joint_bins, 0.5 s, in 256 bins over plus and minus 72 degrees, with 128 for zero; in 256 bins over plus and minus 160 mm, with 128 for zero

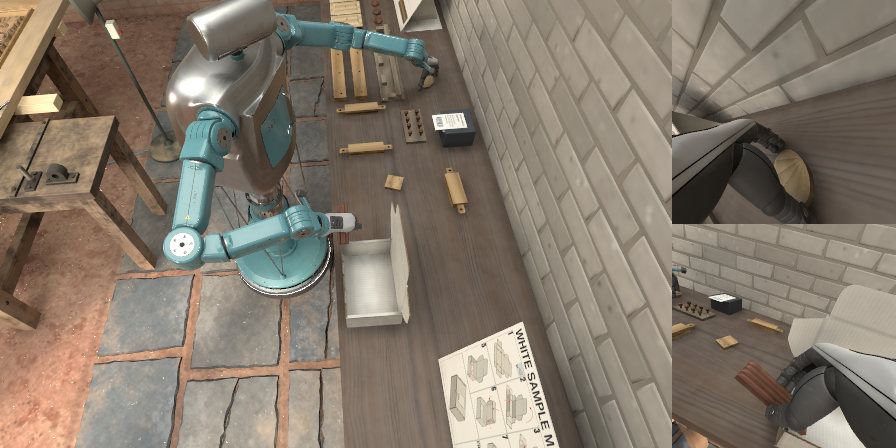R joints 22 75 -26 122 82 -46 26, 418 -259 978, -12 42 -90, 96 28 0, 27, tips 15 26 124, 21 68 126, 4 68 125. L joints 48 51 -41 60 26 -69 74, 541 585 855, 0 0 -100, -39 -92 0, 96, tips 15 10 123, 21 -103 125, 4 -104 125. Torso joints 336. Base. Camera 656 -925 2058, -20 51 -83, 96 28 -6

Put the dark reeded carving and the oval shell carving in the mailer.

128 128 128 128 128 128 128 31 128 128 128 128 128 128 128 128 128 128 128 128 128 128 128 128 160 128 117 129 128 138 129 128 135 128 128 128 128 128
